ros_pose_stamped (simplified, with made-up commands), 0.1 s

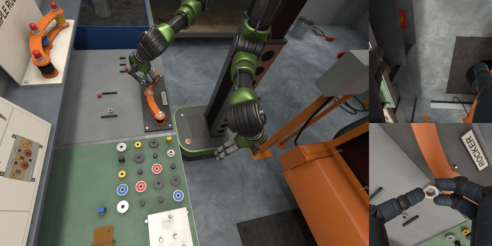R 468 131 97, -2 2 -100, -83 56 3, 11, tips 0 -16 129, 12 15 131, -12 11 130. L 161 541 130, 3 8 -100, -100 7 -2, 126, tips 0 75 145, 12 -74 147, -12 -74 147. Base. Camera 466 720 702, -21 -50 -84, -97 20 12
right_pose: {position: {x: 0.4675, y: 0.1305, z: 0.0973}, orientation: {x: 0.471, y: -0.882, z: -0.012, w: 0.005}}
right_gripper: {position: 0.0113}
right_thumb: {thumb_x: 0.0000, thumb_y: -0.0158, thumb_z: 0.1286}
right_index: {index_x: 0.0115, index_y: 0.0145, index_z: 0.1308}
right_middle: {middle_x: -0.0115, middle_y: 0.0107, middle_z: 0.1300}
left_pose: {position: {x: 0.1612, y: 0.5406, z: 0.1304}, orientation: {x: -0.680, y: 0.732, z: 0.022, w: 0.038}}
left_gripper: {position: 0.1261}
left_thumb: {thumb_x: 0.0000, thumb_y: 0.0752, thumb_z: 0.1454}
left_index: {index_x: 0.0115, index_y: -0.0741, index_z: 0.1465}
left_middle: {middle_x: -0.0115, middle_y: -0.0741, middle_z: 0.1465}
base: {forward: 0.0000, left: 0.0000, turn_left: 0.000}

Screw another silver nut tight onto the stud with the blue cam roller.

right_pose: {position: {x: 0.4468, y: 0.1600, z: 0.0916}, orientation: {x: 0.474, y: -0.880, z: -0.016, w: 0.007}}
right_gripper: {position: 0.0000}
right_thumb: {thumb_x: 0.0000, thumb_y: -0.0124, thumb_z: 0.1268}
right_index: {index_x: 0.0115, index_y: 0.0109, index_z: 0.1295}
right_middle: {middle_x: -0.0115, middle_y: 0.0086, middle_z: 0.1289}
left_pose: {position: {x: 0.1612, y: 0.5408, z: 0.1302}, orientation: {x: -0.680, y: 0.732, z: 0.022, w: 0.039}}
base: {forward: 0.0000, left: 0.0001, turn_left: 0.000}
